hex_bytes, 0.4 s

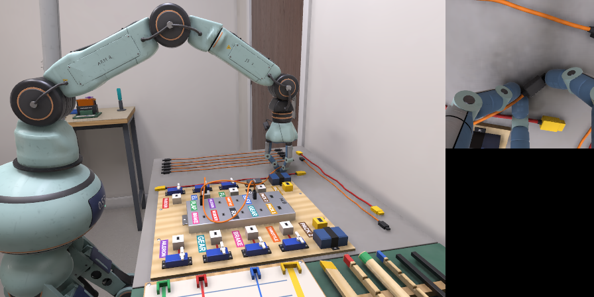R 170 352 860, 0 100 0, 99 0 -12, 20, tips 0 -8 147, 33 18 146, -7 5 147. Base. Camera 367, -1 31 95, 100 4 0

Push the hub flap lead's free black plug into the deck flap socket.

7F67FA74A717946851DDC8008008007F68038108047EF7F5800800800
